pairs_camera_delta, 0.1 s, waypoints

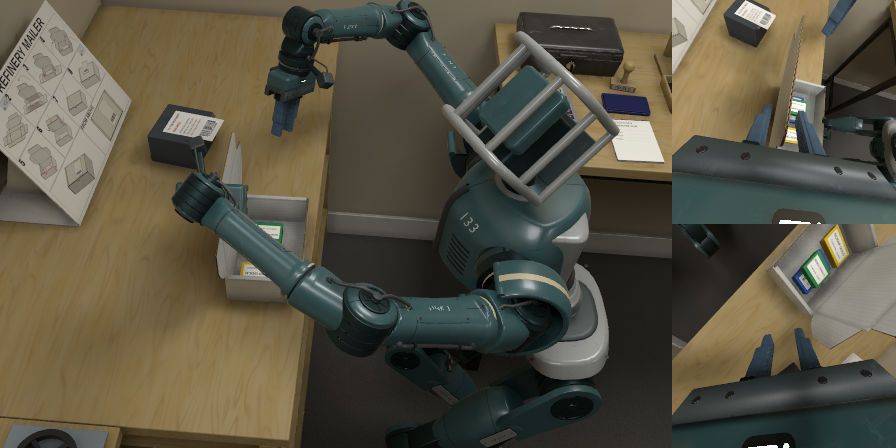R -107 -194 1589, -21 86 47, -49 32 -81, 30. L -198 -45 1386, 3 -3 100, 100 4 -3, 34. Base. Camera 2050, 3 -69 -72

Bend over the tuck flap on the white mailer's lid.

R: position x=+0 y=+0 z=+0 rotation rx=+0.2 ry=+0.0 rz=-0.1 | L: position x=+0 y=+0 z=-1 grip=-34 | base forward=+0 left=+0 turn_left=+0.0
